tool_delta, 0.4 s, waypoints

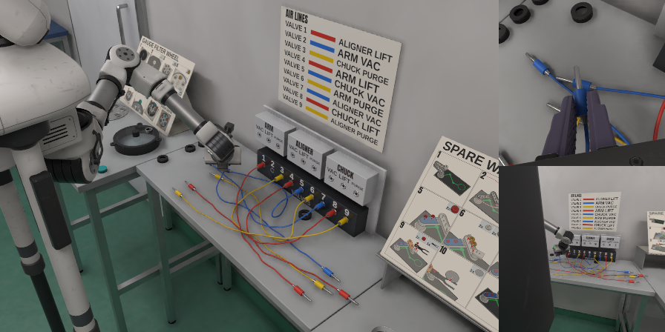R -84 844 1296, 1 71 71, 100 0 -2, 13. Camera 917, 0 55 83, 100 1 0

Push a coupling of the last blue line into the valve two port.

R487554477464500536487
